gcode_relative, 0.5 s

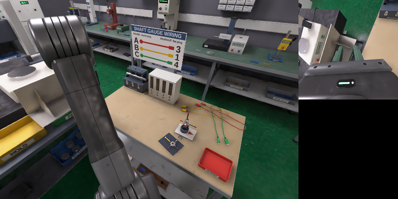R 768 89 297, 65 6 -76, -38 -84 -39, 34. Base. Camera -87 -26 681, 73 -24 -64, -31 -95 0

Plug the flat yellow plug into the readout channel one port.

G91 G1 X-43.0 Y-130.0 Z-21.1 A-4.8 B0.9 C13.1 S33.7
